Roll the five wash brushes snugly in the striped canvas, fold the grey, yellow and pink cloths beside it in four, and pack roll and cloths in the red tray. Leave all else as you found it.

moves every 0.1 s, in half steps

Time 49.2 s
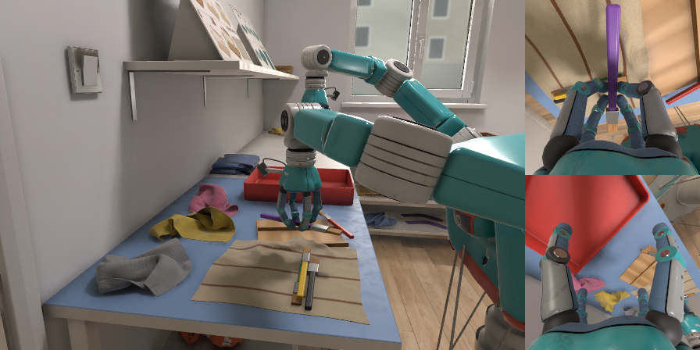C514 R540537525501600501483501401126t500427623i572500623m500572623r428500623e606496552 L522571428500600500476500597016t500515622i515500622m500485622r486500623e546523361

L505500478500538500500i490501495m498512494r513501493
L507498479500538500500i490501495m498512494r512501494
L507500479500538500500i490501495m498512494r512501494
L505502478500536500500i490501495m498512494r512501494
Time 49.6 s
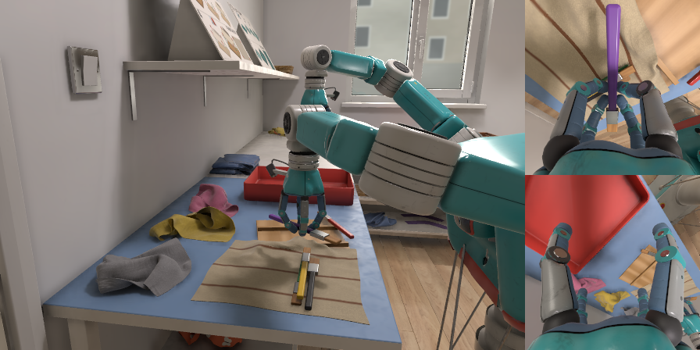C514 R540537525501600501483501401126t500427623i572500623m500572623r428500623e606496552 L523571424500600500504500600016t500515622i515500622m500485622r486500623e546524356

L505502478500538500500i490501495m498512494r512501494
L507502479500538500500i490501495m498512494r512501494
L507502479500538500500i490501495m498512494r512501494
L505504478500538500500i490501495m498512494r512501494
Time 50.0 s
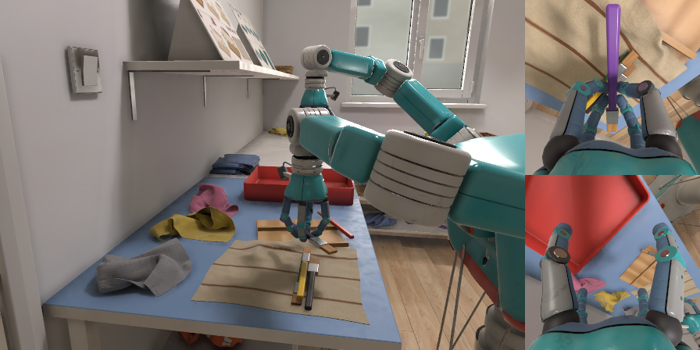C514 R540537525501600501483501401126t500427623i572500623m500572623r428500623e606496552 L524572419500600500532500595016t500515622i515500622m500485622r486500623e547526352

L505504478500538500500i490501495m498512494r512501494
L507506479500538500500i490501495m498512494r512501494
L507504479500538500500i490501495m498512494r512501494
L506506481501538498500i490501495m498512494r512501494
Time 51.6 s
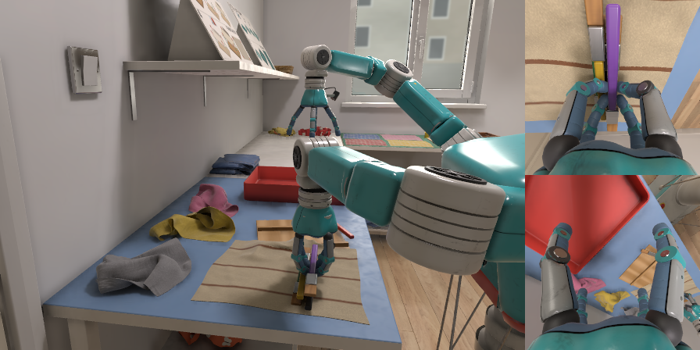C514 R540537525501600501483501401126t500427623i572500623m500572623r428500623e606496552 L526584407501600500582499558016t500515622i515500622m500485623r486500623e549533339

Li490501495m498512494r512501494
Li490501495m498512494r512501494
Li490501495m498512494r512501494
L502498501i490501495m498512494r512501494
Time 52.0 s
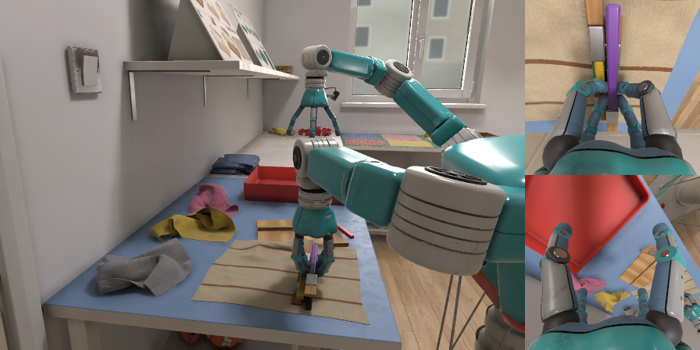C514 R540537525501600501483501401126t500427623i572500623m500572623r428500623e606496552 L526584407501600500582499558016t500515622i515500622m500485623r486500623e549533338

L500500500i490501495m498512494r512501494
L500502500i490501495m498512494r512501494
Li490501495m498512494r512501494
Lt500496498i495501498m499506497r506501497
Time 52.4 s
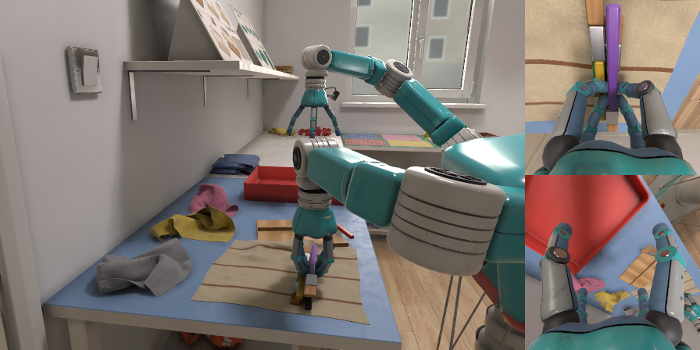C514 R540537525501600501483501401126t500427623i572500623m500572623r428500623e606496552 L526585407500600500582500558016t500515622i514500622m500486623r486500623e549533339

Lt500499500i500500501m500500501r501500500
Lt500502500i502500500m500498500r499500500
Lt500503500i503500500m500497500r498500500
Li503500500m500497500r498500500
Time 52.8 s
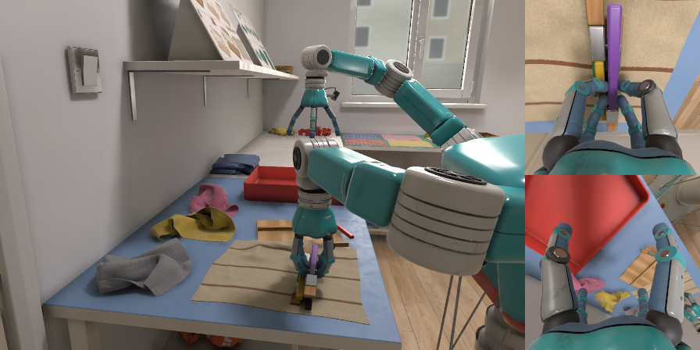C514 R540537525501600501483501401126t500427623i572500623m500572623r428500623e606497552 L526585407500600500582500558020t500518623i516500622m500484622r483500623e549533339

Lr498500499
Li503500501m500497501
Li504500501
Lm500497501
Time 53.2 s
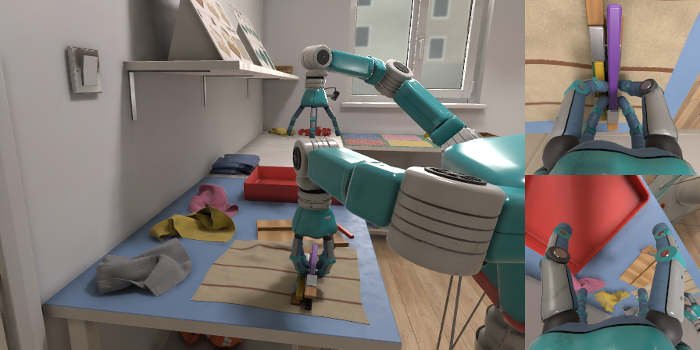C514 R540537525501600501483501401126t500427623i572500623m500572623r428500623e606497552 L526585407500600500582500558022t500518623i517500622m500483622r481500622e549533339

Li504500501m500496501
Li504500501
hold
hold
Lm500497501
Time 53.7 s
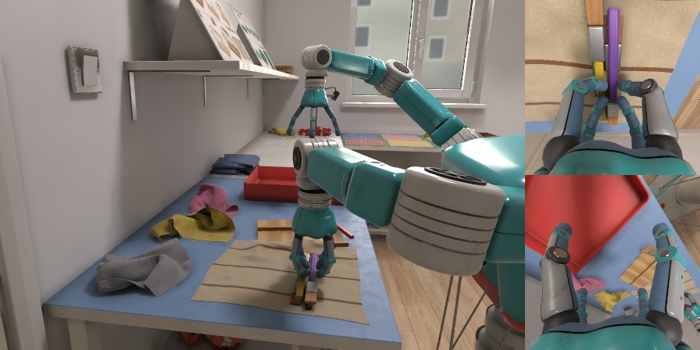C514 R540537525501600501483501401126t500427623i572500623m500572623r428500623e606496552 L526585407500600500582500558023t500518622i518500622m500482622r482500622e549533339

Li503500502
Lm500497501
L506490507
L511470520i504500502
L517460536i503500501m500498501r499500500
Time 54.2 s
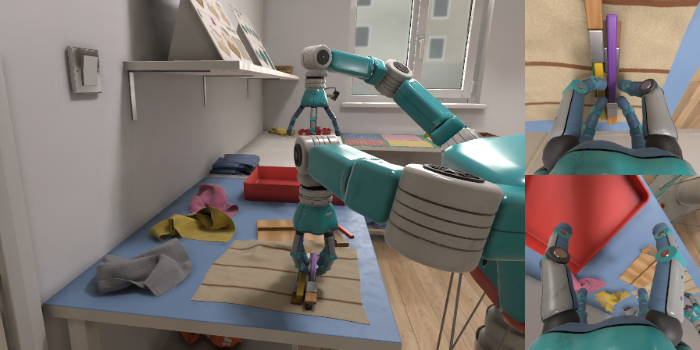C514 R540537525501600501483501401126t500427623i572500623m500572623r428500623e606497552 L527582409500600500582499558025t500518622i520500623m500480623r482500622e549532340

L523464547t500501500i500500499m500499500r499500501
L525474553500496500500t500502501i499500500r498500501
L526480555500490500500
L528482556499486502500t500502500i501500500r498500500
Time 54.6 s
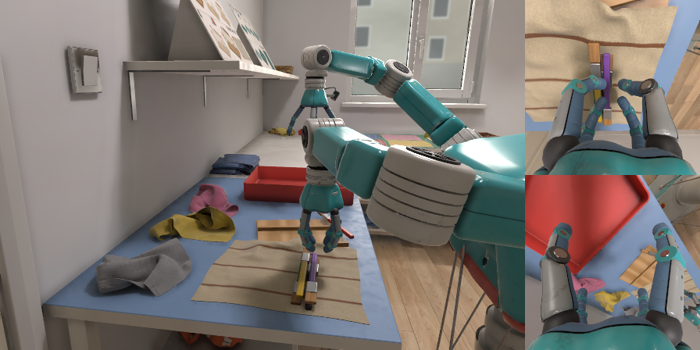C514 R540537525501600501483501401126t500427623i572500623m500572623r428500623e606496552 L532576420501600500580499561027t500520623i520500623m500479623r480500623e546529349

L528484556499486502500e494482548
L528488556500486500500t500502500m500499500r498500500
L527492558500484500500i501500500
L527494558502484501500i502500500m500498500
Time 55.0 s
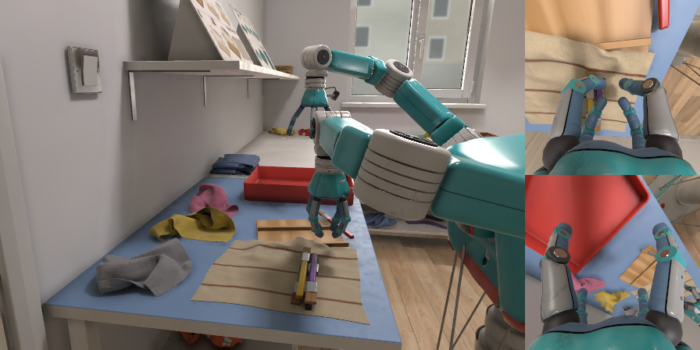C514 R540537525501600501483501401126t500427623i572500623m500572623r428500623e606496552 L537574432500600500572500569030t500522623i521500623m500478623r478500623e545526361

L527494558502484501500t500501500m500499500r499500500
L528496556500486500500i501500500
L527498558500486500500
L527500558500484500500
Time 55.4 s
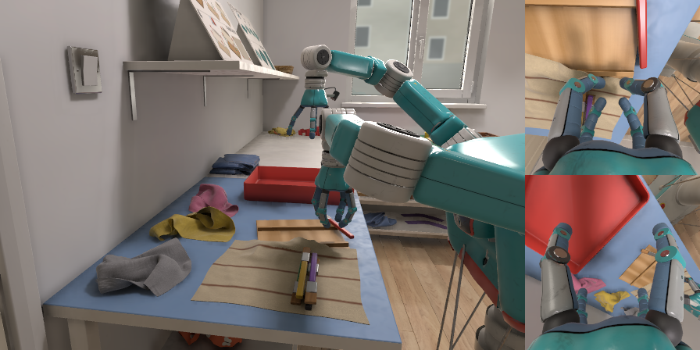C514 R540537525501600501483501401126t500427623i572500623m500572623r428500623e606496552 L543574445500600500564500577032t500523623i523500623m500478623r477500623e545525373

L528504556500484500500
L526508555500486500500
L526512555502486501500
L526520551501484503500
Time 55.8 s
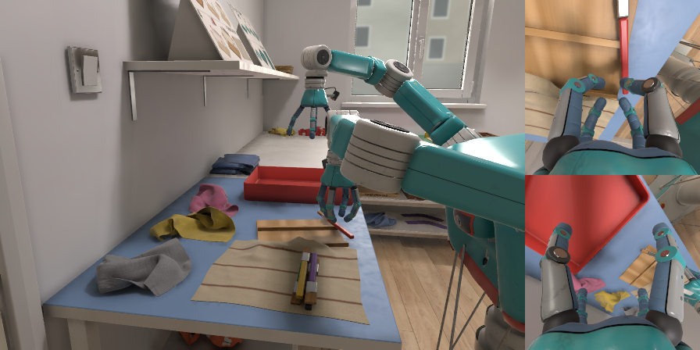C514 R540537525501600501483501401126t500427623i572500623m500572623r428500623e606496552 L548576457500600500555500583032t500523623i523500623m500478623r477500623e546526385

L523530543499484502500
L515528531500488500500
L507514514
hold
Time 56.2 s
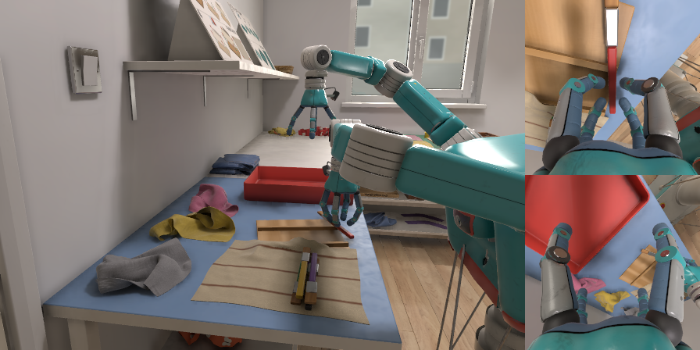C514 R540537525501600501483501401126t500427623i572500623m500572623r428500623e606496552 L551582464500600500548500588032t500523623i523500623m500478623r477500623e547528392

hold
hold
L501504498
L503510499
L503514499
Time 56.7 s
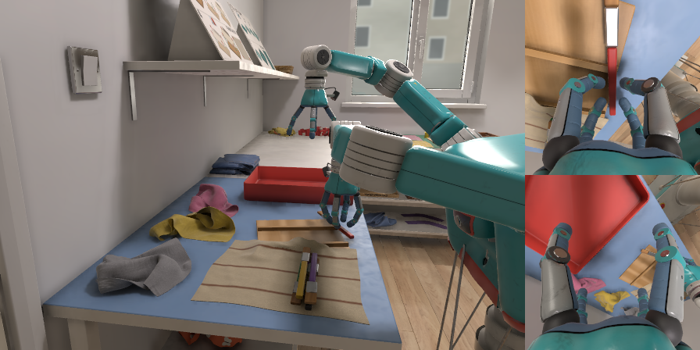C514 R540537525501600501483501401126t500427623i572500623m500572623r428500623e606496552 L551583464500600500548500588032t500523623i523500623m500478623r477500623e547529391

L503514499
L503514499
L503512499
L503506499
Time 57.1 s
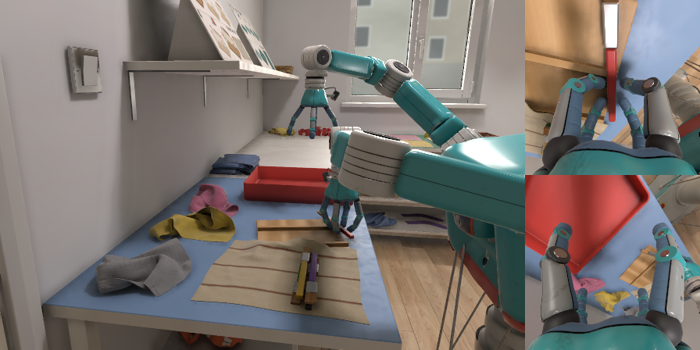C514 R540537525501600501483501401126t500427623i572500623m500572623r428500623e606496552 L551586464500600500548500588032t500523623i523500623m500478623r477500623e547531391

hold
hold
Lt500496500i496500500m500504500r504500500
Lt500495500i495500500m500505500r505500500
Lm500505500r505500500
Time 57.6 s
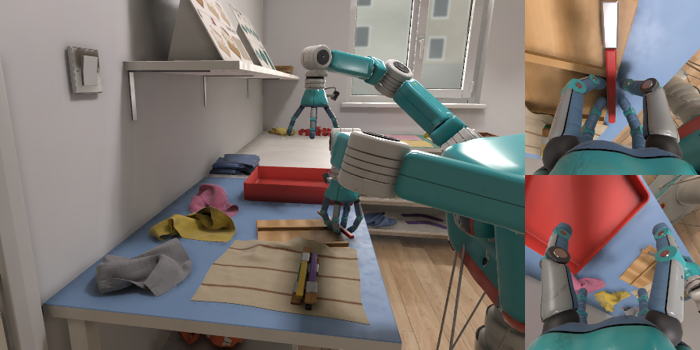C514 R540537525501600501483501401126t500427623i572500623m500572623r428500623e606496552 L551587464500600500548500588027t500520623i520500623m500480623r480500623e547531391

Lt500495500i495500500m500505500r505500500
Lt500495500i495500500m500505500r505500500
Lt500495500i495500500m500505500r505500500
Lt500499499i498500499m500502499r502500499
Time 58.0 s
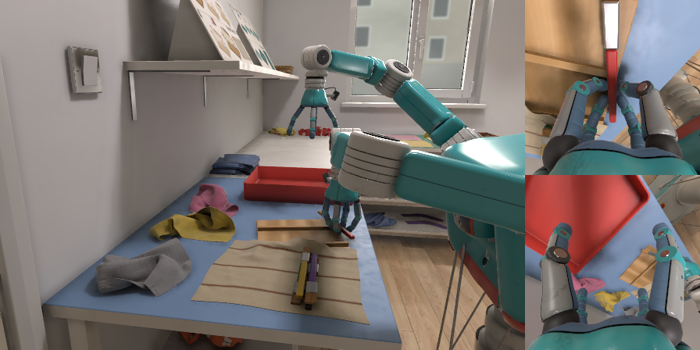C514 R540537525501600501483501401126t500427623i572500623m500572623r428500623e606496552 L551587464500600500548500588019t500516624i517500624m500484624r484500624e547531391

L500498500t500496498i494500497m500507497r507500497
Lt500493496i489500494m500512494r511500494
Lt500491495i486500493m500514493r514500493
Lr513500493
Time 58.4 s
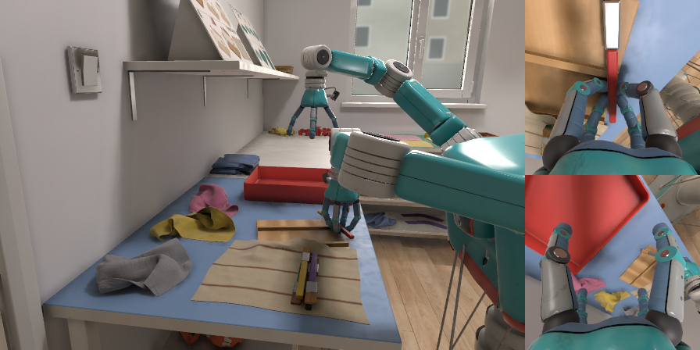C514 R540537525501600501483501401126t500427623i572500623m500572623r428500623e606496552 L551587464500600500548500588016t500515623i515500623m500485623r485500623e547531391

Li488500494
hold
Lr512500494
hold
L501494498
L499476493
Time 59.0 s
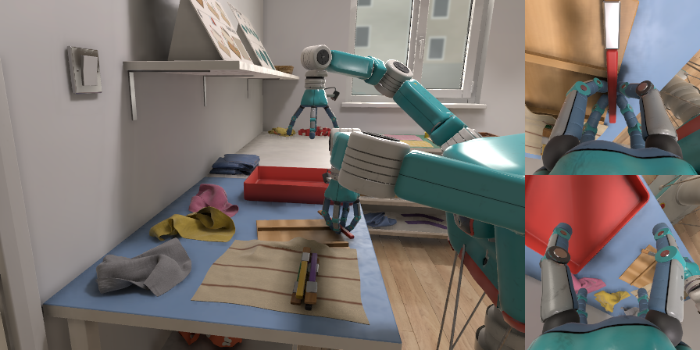C514 R540537525501600501483501401126t500427623i572500623m500572623r428500623e606496552 L551587464500600500548500588015t500514622i515500622m500485623r486500623e547531391

L494456484
L490452474
L486460463
L482468457500506500500e496482461
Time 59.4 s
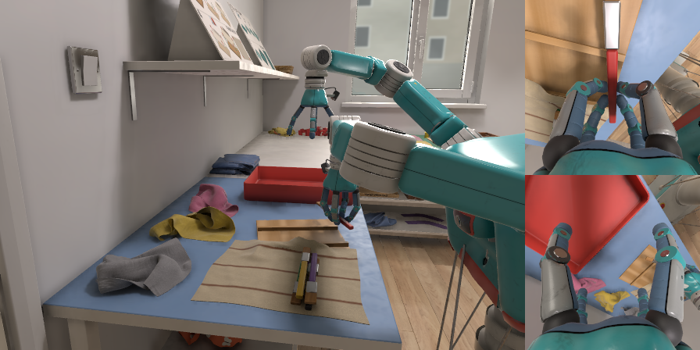C514 R540537525501600501483501401126t500427623i572500623m500572623r428500623e606496552 L549578458500600500548500588015t500514622i515500622m500485623r486500623e546527386

L481472454500512500500e495486456
L480476452500514500500e496488455
L480482452500514500500
L480484452500516500500
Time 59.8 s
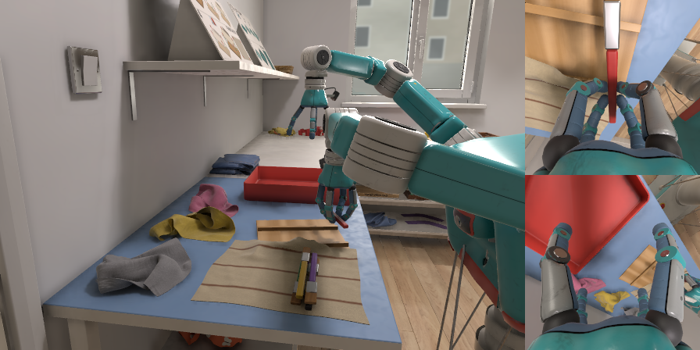C514 R540537525501600501483501401126t500427623i572500623m500572623r428500623e606497552 L544574448500600500556500583015t500514622i515500622m500485623r486500623e546524376

L480486452498516499500
L479488449498514499500
L479490449500514500500
L479492449500514500500
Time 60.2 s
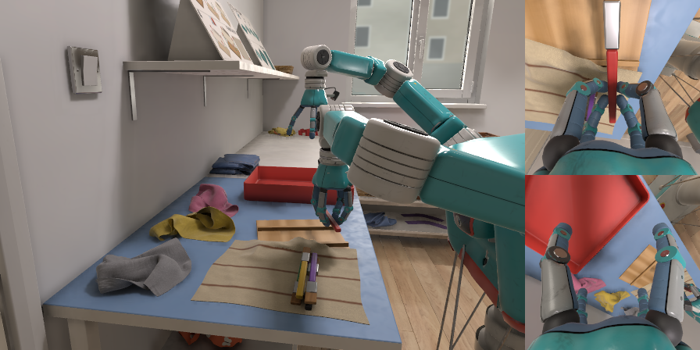C514 R540537525501600501483501401126t500427623i572500623m500572623r428500623e606496552 L539572437500600500565500576015t500514622i515500622m500485623r486500623e545524365

L479494449500514500500
L479496449500514500500
L479498449500514500500
L478500451500514500500
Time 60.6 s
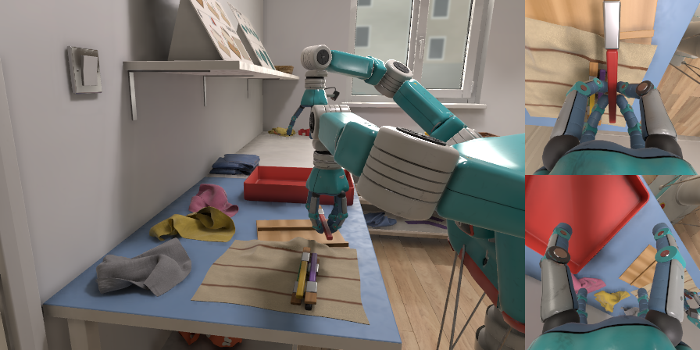C514 R540537525501600501483501401126t500427623i572500623m500572623r428500623e606496552 L535571426500600500573500569015t500514622i515500622m500485623r486500623e546526355

L478502451500514500500
L479504449500514500500
L479506449500514500500
L478510451499512502500
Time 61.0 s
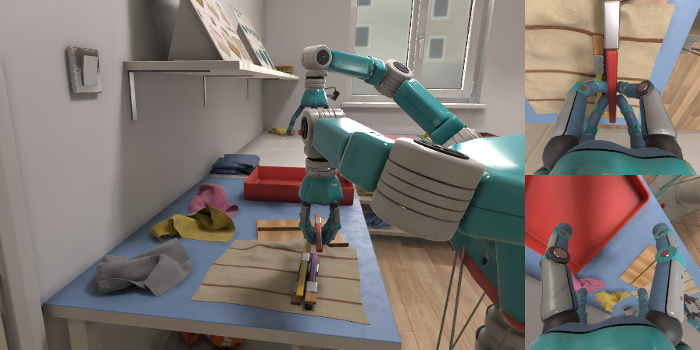C514 R540537525501600501483501401126t500427623i572500623m500572623r428500623e606496552 L530573415500600500580500561015t500514622i515500622m500485623r486500623e548528346

L480514452499508502500
L481518454
L482524457
L487534466
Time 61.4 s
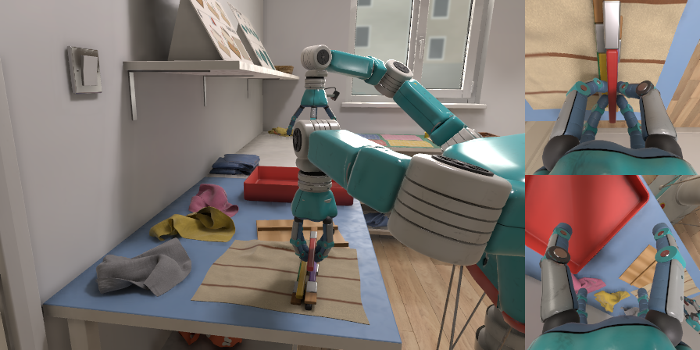C514 R540537525501600501483501401126t500427623i572500623m500572623r428500623e606496552 L525577406499600500582500558015t500514622i515500622m500485623r486500623e550531338

L491540476e504512480
L497526488
L500506496500500500500
hold
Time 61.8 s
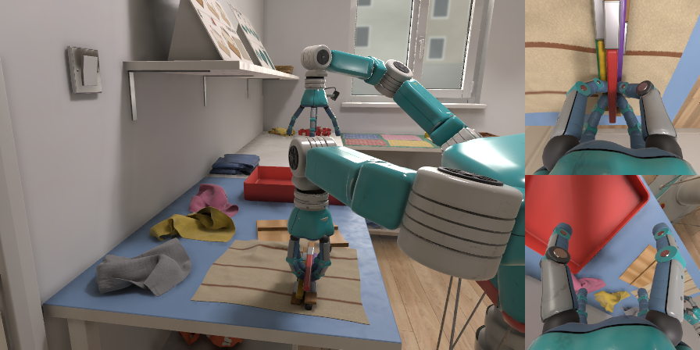C514 R540537525501600501483501401126t500427623i572500623m500572623r428500623e606496552 L524583402500600500582500558015t500514622i515500622m500485623r486500623e551533335

hold
L499500502
L497504503
Lt500493497m500513493
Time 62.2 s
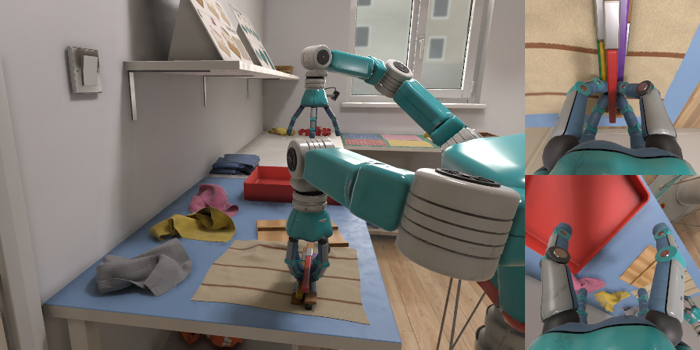C514 R540537525501600501483501401126t500427623i572500623m500572623r428500623e606496552 L523584403500600500582500558015t500514622i515500622m500485623r486500623e551533336

Lt500495498i491501496m500510495r509501496
Lt500498500i497500499m500504499r503500499
Lt500501500i501500500m500499500r499500500
Lt500502500i502500500m500498500r498500500
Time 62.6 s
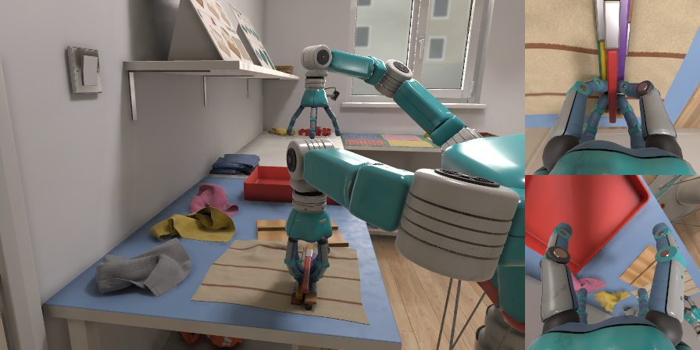C514 R540537525501600501483501401126t500427623i572500623m500572623r428500623e606496552 L523584403500600500582500558018t500516623i516500623m500484623r484500623e551533336

Lt500503499i503500499m500497499r497500499
Li503500500m500497500
Lm500498500
Lr499500500
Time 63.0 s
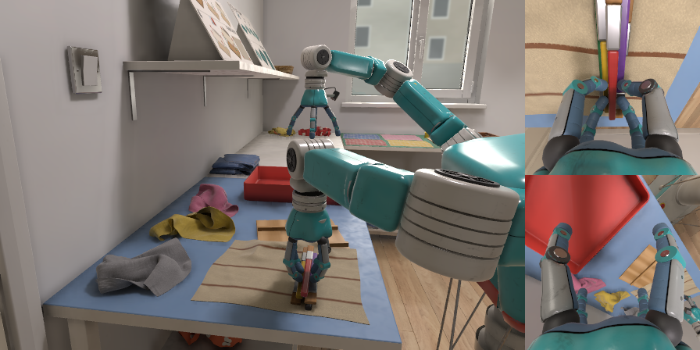C514 R540537525501600501483501401126t500427623i572500623m500572623r428500623e606496552 L523584403500600500582500558023t500518622i519500623m500482623r482500622e551533336

Lm500498500
hold
Lm500499500
hold
Lr499500500
L501494498
L499482493
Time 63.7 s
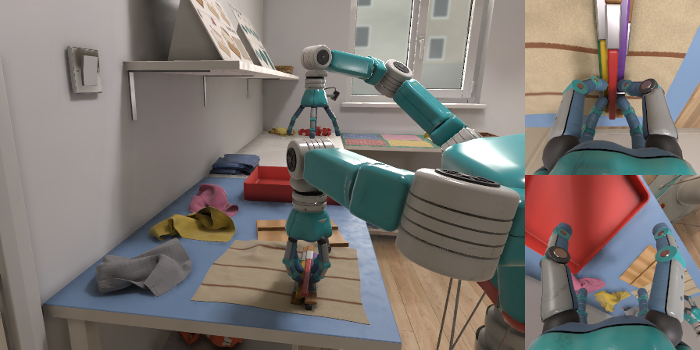C514 R540537525501600501483501401126t500427623i572500623m500572623r428500623e606496552 L523584402500600500582500558025t500518622i519500623m500480623r481500622e551533336

L498470486
L497468477t500501500i501500500
L495472472t500501501i500500501m500501500
L495478467i501500500m500501500r500500501
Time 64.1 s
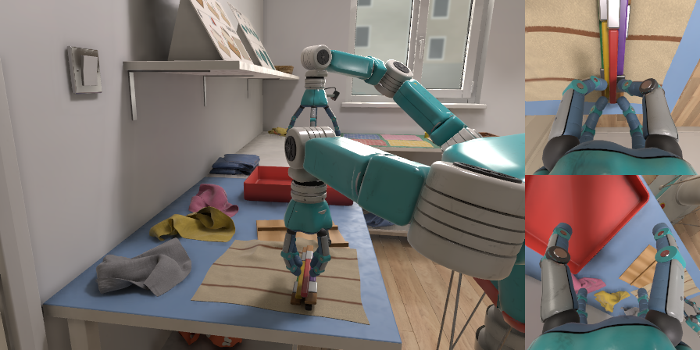C514 R540537525501600501483501401126t500427623i572500623m500572623r428500623e606496552 L522578397500600500582500558025t500519623i519500623m500480623r481500622e553531333

L496482465t500498501i498500500m500502500r502500501
L497484463t500497499i495500498m500505498r504500499
L495488463t500497500i497500500m500503500r503500500
L495492463t500498499i497500499m500503499r504500499
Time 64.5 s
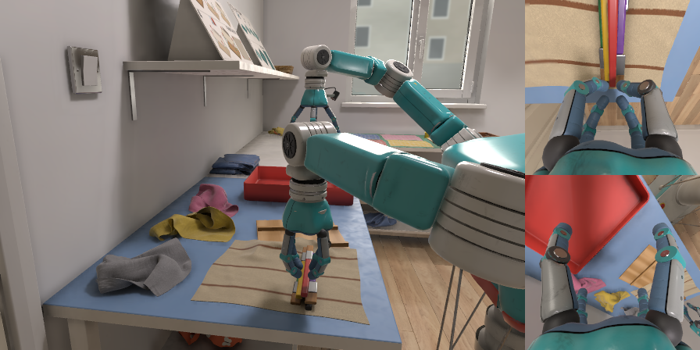C514 R540537525501600501483501401126t500427623i572500623m500572623r428500623e606496552 L521576389500600500582500558019t500517623i516500622m500484622r483500623e556530327

L495496463t500495498i494500497m500506497r507500497
L495502463t500499500i501500500m500499500r501500500
L495510463t500498499i497500499m500503499r503500498
L496518470t500500501i501500502m500498502r499500502
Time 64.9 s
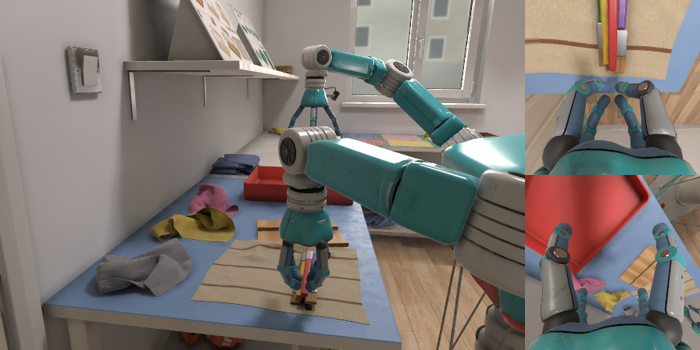C514 R540537525501600501483501401126t500427623i572500623m500572623r428500623e606496552 L519577382500600500582500558015t500514622i514500621m500486621r487500621e560531322

L497524477t500498501i499500502m500501502r501500502
L500532485t500501501i501500501m500499501r499500501
L501534492t500496498i494500497m500506497r506500497
L502536496t500499500i498500499m500502499r502500499
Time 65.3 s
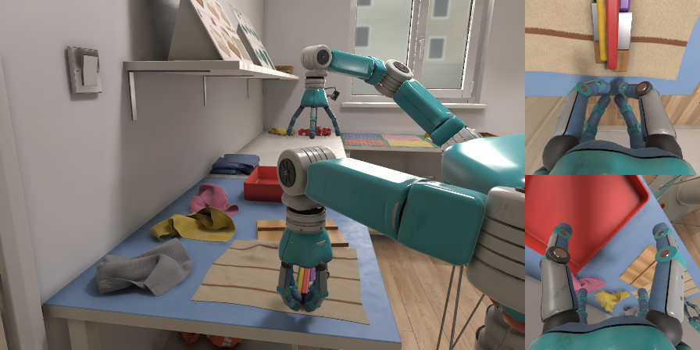C514 R540537525501600501483501401126t500427623i572500623m500572623r428500623e606496552 L519585379500600500582500558011t500512622i512500622m500488621r489500622e561533320

L502534501t500496499i494500498m500506498r506500498
L502520501t500494497i492500496m500508496r509500496
Lt500501501i502500502m500498502r498500502
hold
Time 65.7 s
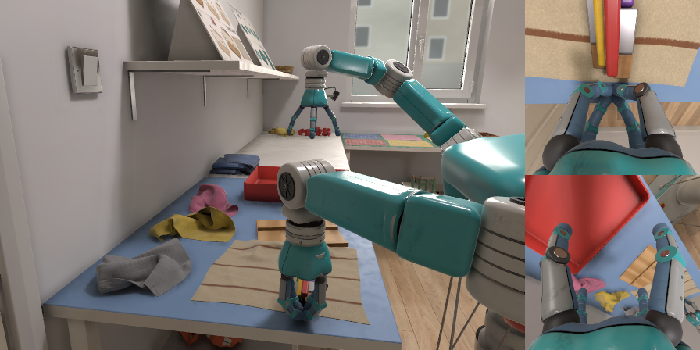C514 R540537525501600501483501401126t500427623i572500623m500572623r428500623e606496552 L519589379500600500582500558006t500510622i509500621m500490621r492500621e561535320

Lm500496503
L502498501r497500501
L503498503
L503498508
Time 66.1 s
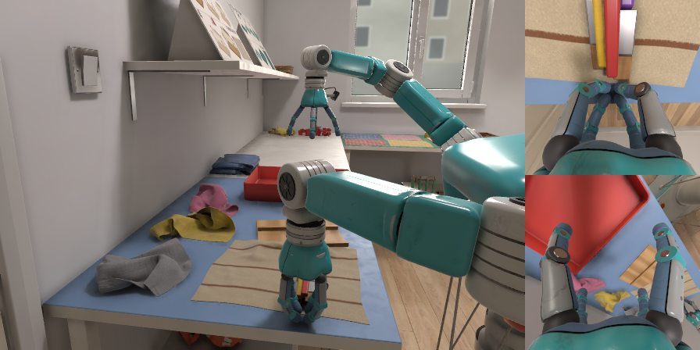C514 R540537525501600501483501401126t500427623i572500623m500572623r428500623e606496552 L519589379500600500582500558012t500512623i513500623m500487623r488500623e561535320

L503496508501502498500
L505496509
L505496509500500500500
L504498511
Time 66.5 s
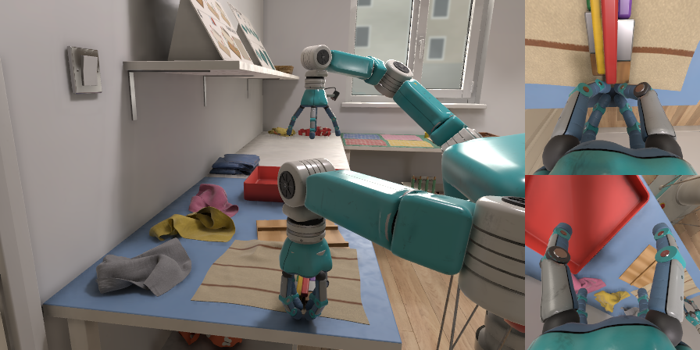C514 R540537525501600501483501401126t500427623i572500623m500572623r428500623e606496552 L519589381500600500582500557012t500512623i513500623m500487623r487500623e560536321

L502498510
L503498508
L505496509
L505496509e495494506
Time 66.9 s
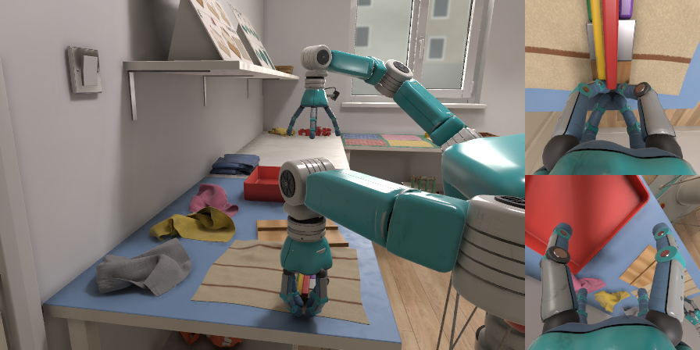C514 R540537525501600501483501401126t500427623i572500623m500572623r428500623e606496552 L520589383500600500582500557011t500512623i513500623m500487623r487500623e559536322

L505496509e495496506
L505498509e493498506
Le496500505
L501496503t500501501
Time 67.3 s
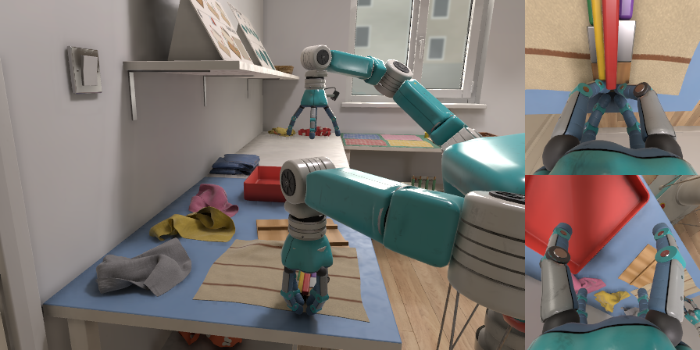C514 R540537525501600501483501401126t500427623i572500623m500572623r428500623e606496552 L520589385500600500582500557011t500512623i513500623m500487623r487500623e558535323

Lt500502501
hold
hold
hold
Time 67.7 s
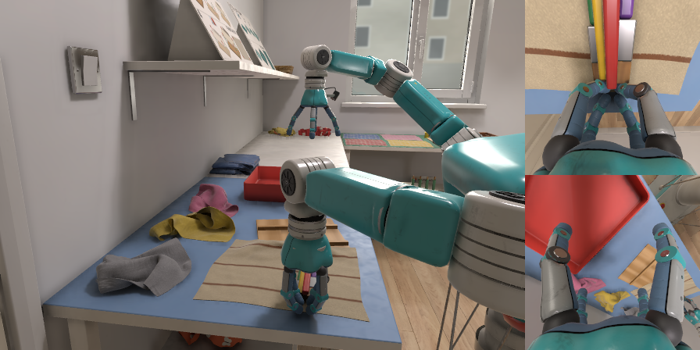C514 R540537525501600501483501401126t500427623i572500623m500572623r428500623e606496552 L520589385500600500582500557012t500513623i513500623m500487623r487500623e558535323

hold
R507498490500496500500t500502500i499500500m500499500r501500500 L500488489
R510498478500494500500t500505501i493500502m500493502r507500502 L498478479
R510496472500492500500t500517504i475500505m500475505r525500505 L497472481
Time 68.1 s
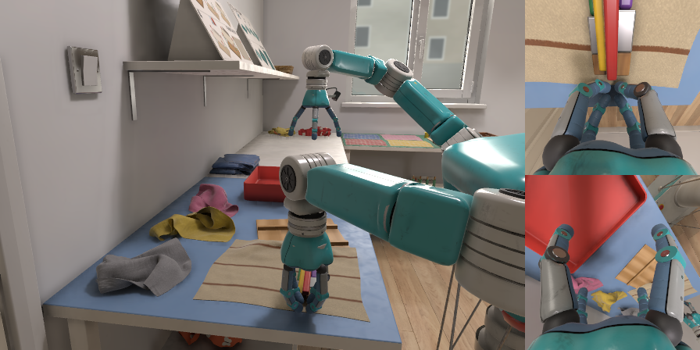C514 R541537522501600501486501401125t500431624i569500624m500569624r431500624e606496552 L520586382500600500582500557013t500513624i513500623m500487623r487500623e559534322

R510498472500490500500t500504500i496500500m500496500r504500500 L501472492t500499500
R511500476499492502500t500502500i499500500m500499500r501500500 L503470499500498500500
R511500474499492502500t500505500i492500500m500492500r508500500 L504470502499494502500
R511500474500492500500t500498498i504500497m500504497r496500497 L507470503499482502500
